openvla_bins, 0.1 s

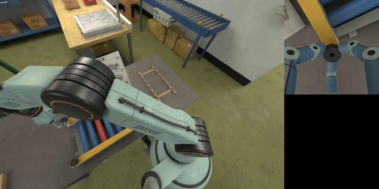R -433 140 522, 5 49 87, -41 81 -43, 24, tips 0 -19 146, 17 10 146, -18 10 146. Base. Head -31 60. Camera 645, 0 -50 -87

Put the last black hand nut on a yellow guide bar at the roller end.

128 129 130 128 128 128 15 128 128 128 128 128 128 128 128 128 128 128 128 128 128
